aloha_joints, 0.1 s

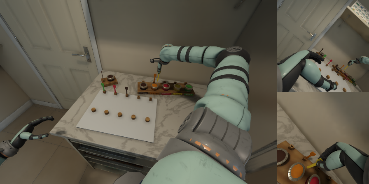R joints 12 101 -27 85 86 -61 79, 406 -669 166, -1 1 -100, 59 -80 -1, 0, tips 14 34 104, 17 46 105, 4 44 103. L joints 42 22 -29 63 144 -68 18, 511 0 148, -50 -86 -3, -86 50 0, 68, tips 13 1 104, 18 -80 106, 3 -80 105. Torso joints 331. Base. Head -48 41. Camera 74 -66 587, 48 -56 -68, -74 -67 3
[0.729, 0.378, -0.512, 1.101, 2.518, -1.184, 0.307, 0.85, 0.013, 0.001, 0.104, 0.018, -0.080, 0.106, 0.003, -0.080, 0.105, 0.212, 1.762, -0.469, 1.478, 1.508, -1.056, 1.371, 0.00, 0.014, 0.034, 0.104, 0.017, 0.046, 0.105, 0.004, 0.044, 0.103, 0.331, 0.000, 0.000, 0.000, -0.835, 0.714]

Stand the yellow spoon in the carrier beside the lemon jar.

[0.729, 0.378, -0.511, 1.101, 2.519, -1.185, 0.307, 0.85, 0.012, 0.002, 0.104, 0.018, -0.079, 0.106, 0.004, -0.080, 0.105, 0.180, 1.736, -0.458, 1.273, 1.615, -0.943, 1.061, 0.00, 0.016, 0.047, 0.099, 0.017, 0.038, 0.102, 0.004, 0.040, 0.101, 0.331, 0.000, 0.000, 0.000, -0.834, 0.714]
